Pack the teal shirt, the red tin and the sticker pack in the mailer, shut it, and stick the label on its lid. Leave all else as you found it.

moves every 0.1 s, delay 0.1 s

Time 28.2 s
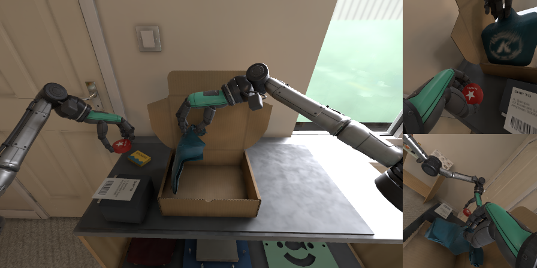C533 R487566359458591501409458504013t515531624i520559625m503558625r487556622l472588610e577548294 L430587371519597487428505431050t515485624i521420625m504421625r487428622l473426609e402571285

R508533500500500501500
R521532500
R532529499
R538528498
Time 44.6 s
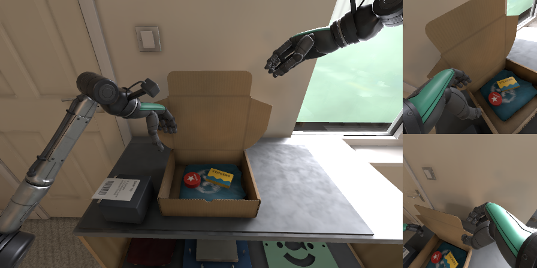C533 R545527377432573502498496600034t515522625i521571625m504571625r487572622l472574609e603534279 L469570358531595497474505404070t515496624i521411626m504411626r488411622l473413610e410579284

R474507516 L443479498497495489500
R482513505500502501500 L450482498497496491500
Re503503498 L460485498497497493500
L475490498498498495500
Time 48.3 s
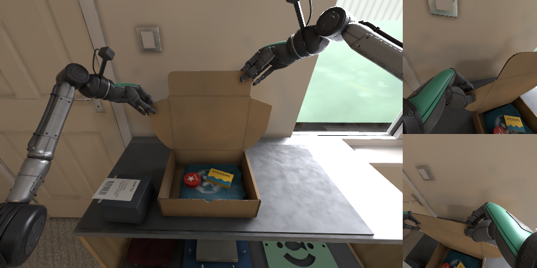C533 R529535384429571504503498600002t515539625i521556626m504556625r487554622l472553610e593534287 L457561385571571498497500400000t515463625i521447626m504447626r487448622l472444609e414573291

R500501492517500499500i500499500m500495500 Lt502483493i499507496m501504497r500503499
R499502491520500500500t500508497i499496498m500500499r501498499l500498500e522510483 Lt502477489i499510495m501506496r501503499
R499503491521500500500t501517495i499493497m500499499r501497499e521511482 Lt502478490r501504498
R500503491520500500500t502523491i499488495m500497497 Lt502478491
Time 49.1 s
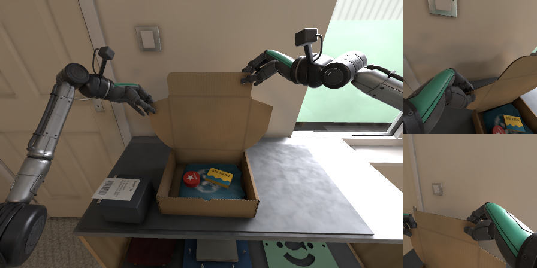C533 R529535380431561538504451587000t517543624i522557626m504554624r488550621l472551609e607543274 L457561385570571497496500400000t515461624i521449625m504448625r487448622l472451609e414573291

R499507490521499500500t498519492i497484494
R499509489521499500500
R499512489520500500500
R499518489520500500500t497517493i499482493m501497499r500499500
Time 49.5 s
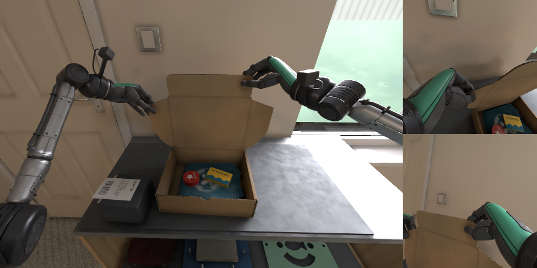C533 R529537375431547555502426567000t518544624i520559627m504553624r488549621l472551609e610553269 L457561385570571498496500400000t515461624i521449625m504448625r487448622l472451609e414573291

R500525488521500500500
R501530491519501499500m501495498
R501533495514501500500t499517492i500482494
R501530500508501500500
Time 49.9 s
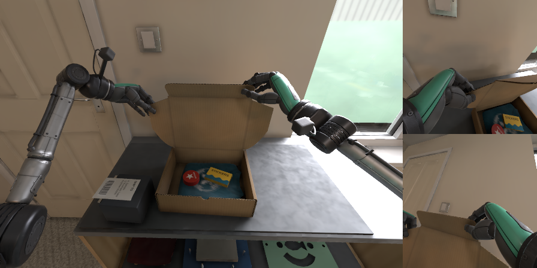C533 R528542370431531566501410543000t518547623i520560627m504557626r487553623l472551609e606573263 L457561385570571498496500400000t515461624i521449625m504448625r487448622l472451609e414573292

hold
hold
Rt501520491i500487495m500492496r502489495
L500499501
R500509504t501515493i499490496m500494497r502492497
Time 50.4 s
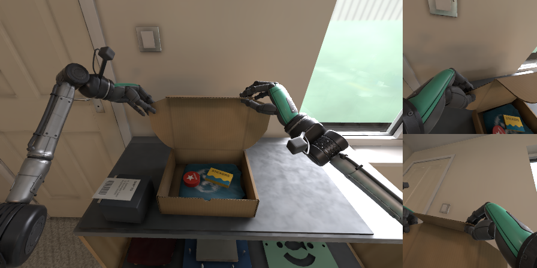C533 R528547370431527568501407537000t517544624i521557626m504558626r486559624l472551609e602581260 L457561385570571498497500400000t515461624i521448625m504448625r487449622l472451609e414573291

R499511503498502500500t500505498i499497499m500498499r501497500
R499514502498503500500t500499500i499500500m501500500r500500501l500501500
R499516502t500499500i500501500m500501500r499500500l500502500
R499516502t500498500i500502500r500499499l500503500
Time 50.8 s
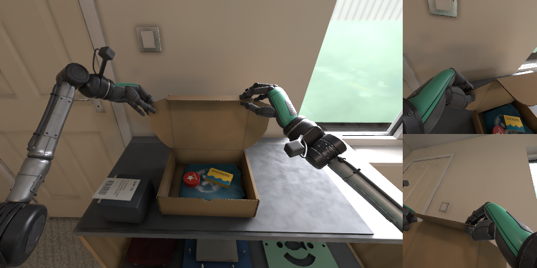C533 R528549369433527569501407537002t517543624i521558627m505561627r486563626l472551609e601583259 L457561385570571498497500400000t515461624i521448625m504448625r487449622l472451609e414573291

R499512502t500498500i500502500m500501500r500499499l500503500
R499506501t500493500i500504500m500503499r501503499l500506500
R499496502t499487500i500508499m500507498r501502496l501511500
R500488503497500501500t499483500i500512499m500512498r502506497l501514500
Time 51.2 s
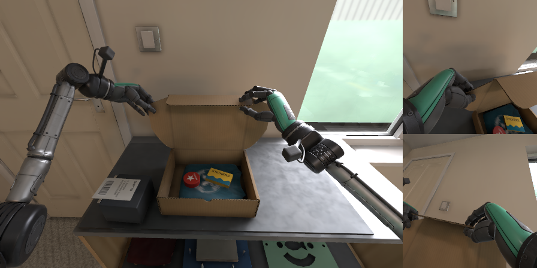C533 R528551369433527569501407537009t516539624i521561627m504565627r485569626l472555609e600585258 L457561385570571498497500400000t515461624i521448625m504448625r487449622l472451609e414573291

R503485502494500501500i500510499m500511498r502504495l500511500
R506486499490500501500i500506499m500506499r502502497l500509500
R509484497486500501500i500501499m500498500r501499499l499506500
R511481495482500500500i500499499m500494501r500498501
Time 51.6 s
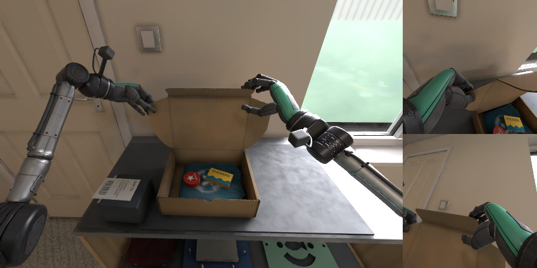C533 R529546369433533566503412547038t515523624i521575625m504577625r488574620l473572610e603579260 L457561385571571498497500400000t515461624i521448625m504448625r487449622l472451609e414573291

R512480495480500500500i500498499
R514481495480500500500i500497500
R517486497480500501500
R520490498480500500500
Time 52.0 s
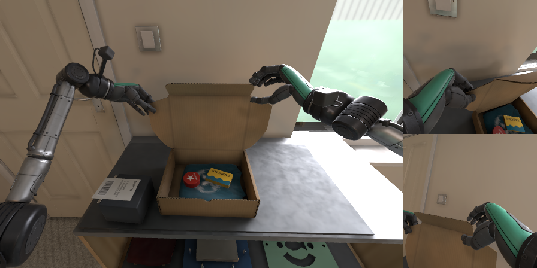C533 R534538367432548555504427568035t515522624i521572625m504571626r488572621l472574610e614560260 L457561385570571498497500400000t515461624i521448625m504448625r487449622l472451609e414573291

R524497500480500500500e509462494
R527501502480500501500e506474494
R529505503480500501500e502485498
R528506505480499501500e499494503
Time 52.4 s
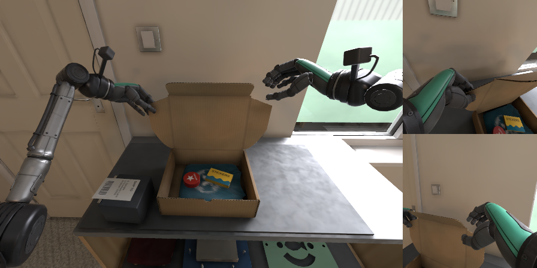C533 R543538367432559543505446584034t515522624i521572625m504571626r488572621l472574610e618544258 L457561385570571498497500400000t515461624i521448625m504448625r487449622l472451609e414573291

R526507509481499501500e496496509
R524509514481500501500
R523510521481500501500
R519512526480500501500
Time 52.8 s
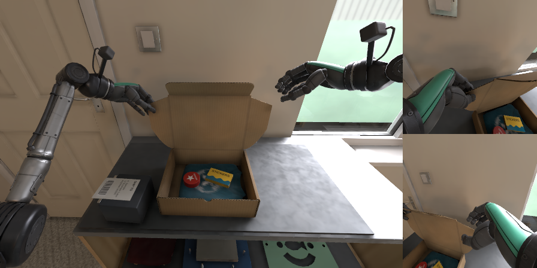C533 R554541370431567525505470595034t515522624i521572625m504571626r488572621l472574610e617542261 L457561385570571498497500400000t515461624i521448625m504448625r487449622l472451609e414573291

R512518531481500501500
R504523531483500500500 Lm500505498r501504498
R493523521489501500500
R486520509496501499500
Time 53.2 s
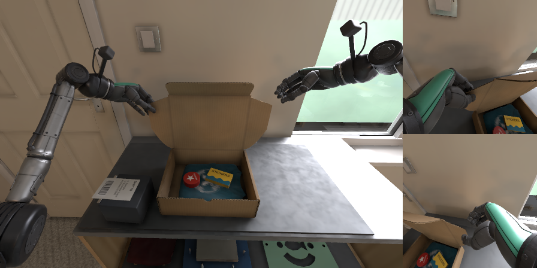C533 R559550382429570504505499600034t515522624i521572625m504571626r488572621l472574610e607541274 L457561385570571498497500400000t515461624i521448625m504448625r488449622l472451609e414573291

R489512501
R496505498
R500500499
hold
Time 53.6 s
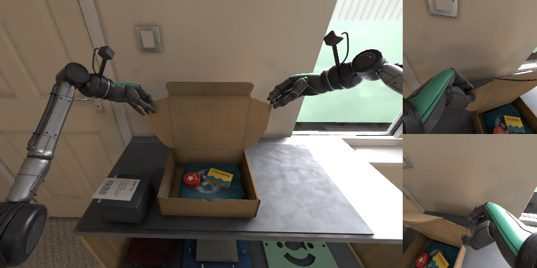C533 R555554383429571504505500600034t515522624i521572625m504571626r488572621l472574610e605542277 L457560385570571498497500400000t515461624i521448625m504448625r488449621l472451609e414573291

hold
R497503500t500504500i500497500m500495499r500496501l500495500 L499500500500501500500
R493507501m500495499
R490510501500499500500t500504500i500497500m500495500r500495500l501495500 L499499500
R490510501t499504500i500497500m500496500r500494500l501494500
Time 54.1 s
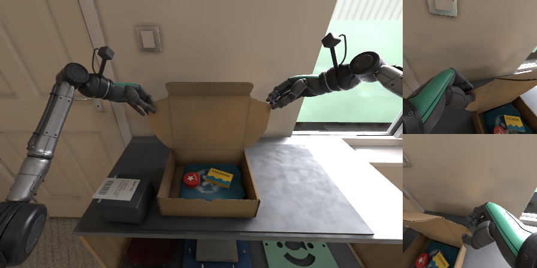C533 R554556383430571504506500600028t516525624i521569625m504568625r488569622l472570610e605543277 L457561385570571497496500400000t515461624i521448625m504448625r488449621l472451609e414572291

R491510501i500497500m500496500r500494500l500494500
R492509501t500504500i500497500m500495500r500495500l500494500
R494505500t500504500i500497500m500496500r500494500l500494500
Rt500504500i500497500m500496500r500494500l500494500 L500499499500499500500
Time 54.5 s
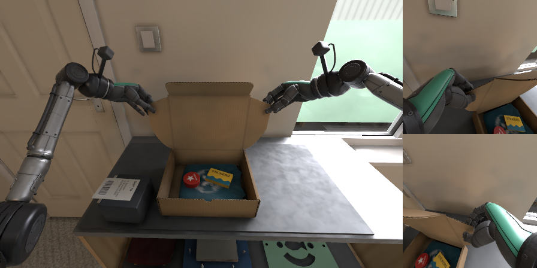C533 R551560384429571503505500600020t515529624i521566625m504562625r488562622l472563610e604545278 L456561385570571497496500400000t515461624i521448625m504448625r488449621l472451609e414572291

Rt500504500i500497500m500496500r500494500l500494500 L500499497500495500500
Rt500504500i500497500m500496500r500494500l500494500 L501499494500491500500
Rt500504500i500497500m500496500r500495500 L501500491499486500500
Rt500504500i500497500m500495500 L502500489499483500500
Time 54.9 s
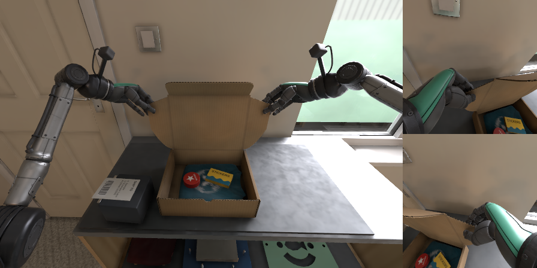C533 R550560384429571503505500600011t515534624i521562625m504558625r488556622l472556610e604545278 L456561385570571500500500400000t515461624i521448625m504448625r488449621l472451609e413574290

R500499497500504500500t500504500i500496500m500495500e505495496 L504500488499481499500
R499499494499509500500 L505500488499480499500
R498499490499515500500t500499500i500496500m499500500 L505500488499480500500
R497501489499518500500i500496501 L506500488499481500500t503478491i499508497
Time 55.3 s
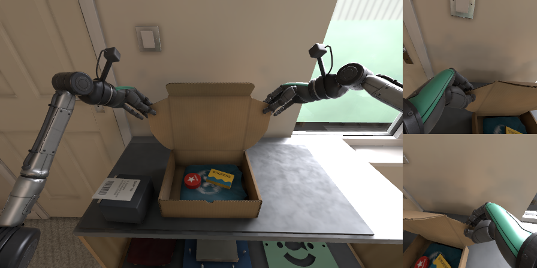C533 R550560383430571507510500599003t515537625i521558625m504553626r488553622l472553610e606544276 L457561381568571519527499404000t515461624i521448625m504448626r488447622l472451609e412580285

R497500488499519500500 L507500488499481499500
R496500488499519500500i500495500m501500500 L508500489498480499500
R495500488499520501500t501511497i500496498m501497499r500497498l500497500 L509500490497480498500
R494500489499520501500t502519494i500493496m501495498r500495498 L510500490497480497500
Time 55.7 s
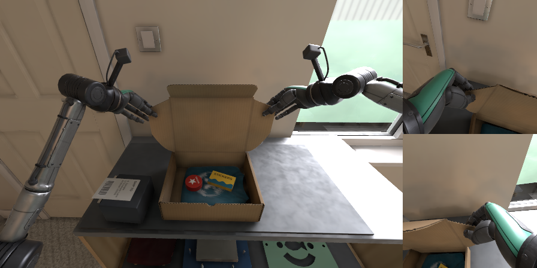C533 R549560379434571523535502594004t514535625i521553626m504553626r487554623l472553610e611541271 L459561377561571536552498415000t514461624i520449625m504447626r487445623l472451609e413584282

R492500489499520501500t503524491i499492495m500493497r501494497 L511500490497481497500
R491500490499520501500t504521492e497495504 L512501491497481496500
R490500490498520502500m500492496r502492497 L512501492496481495500
R489500491497520502500m501492496r501493497 L513501493497481494500
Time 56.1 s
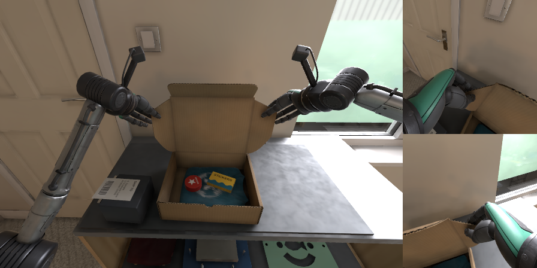C533 R547560376442571540559503581000t514539624i520551624m504553626r487555623l472550610e611540270 L461560373553570548573493432000t514461624i520448625m504447626r487446622l472451609e418585284

R487500492497519503500 L514501494497481494500
R487500493497519504500t504520492l501499499 L514501494498481494500
R487500493497519505500 L515502494498481494500
R486499493497519505500 L515503492500482493500
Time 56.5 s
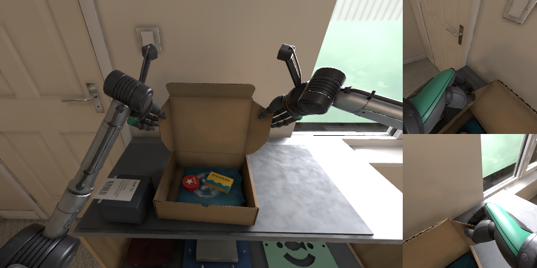C533 R544560373451570552578508562000t514539624i520551624m504553625r487554622l472549609e608539274 L466561371544568559587484454000t515461624i520448625m504448625r488449621l472451609e427586287

R485500494498519506500 L514507487503483493500e515506498
R484500495499519506500i500492497r501496498e480496519 L513512480507485493500i500510496r500503499
R484501494499519507500 L510519471512491495500
R484501492500519507500 L507527465516496496500
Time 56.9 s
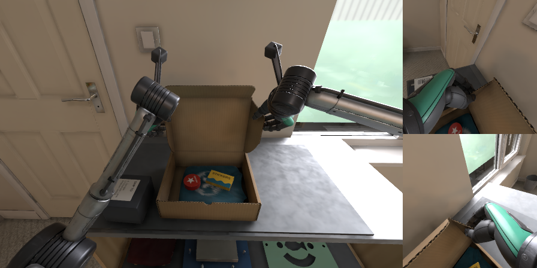C533 R539561371461568562591516539000t514539624i520551624m504552625r487553622l472549609e601539281 L470562366533561572594477475000t515461624i521447626m504447625r488449622l472451609e433588286

R485505488503517507500 L504535463518500497500
R486509482508515506500 L503540465518502498500e465529445
R489516473513510505500 L503544469518503499500t499479491i498512495m500509496e461520445
R492523466516505503500t505520492m501490495r501496498e506537492 L503547473517503499500e461512447
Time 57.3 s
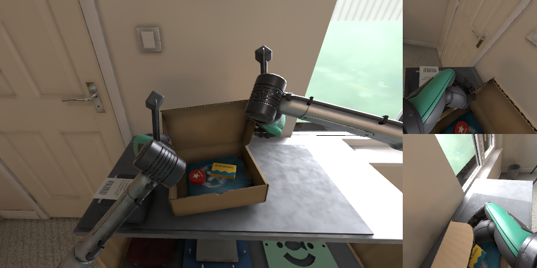C533 R535562366472561574596523518000t513539624i520551624m504554626r487554622l472549609e595540286 L470571353531539587595481475000t518460624i522445626m504446626r487450621l472451609e424600269

R495530464518501501500e507562484 L501547477516505501500e462503452
R497534465518500501500e504574475 L499544482515507504500t500480492i499514495e464496461
R497537468519500501500t505520492r500498499e501573467 L497533489510508506500e469491475
R497539472519499500500e499569459 L495521494505507506500
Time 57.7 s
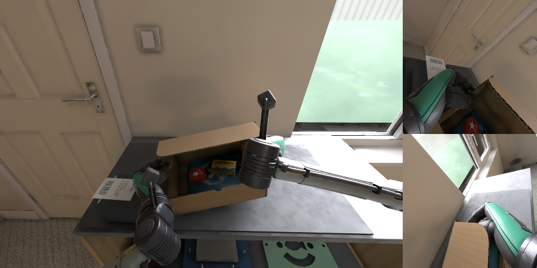C533 R533572353475540588596520518000t514539624i520551624m505553626r488553621l473549609e597560280 L469585343533517593594490468000t516460624i521444626m503446626r488452620l472451609e409602251

R499540477518498497500e499561452 L497510499501505504500
R502538482516496495500e500550447 L499506500t499481492m502508496
R504527488511494494500e504531456
R504516493506494493500e507514469
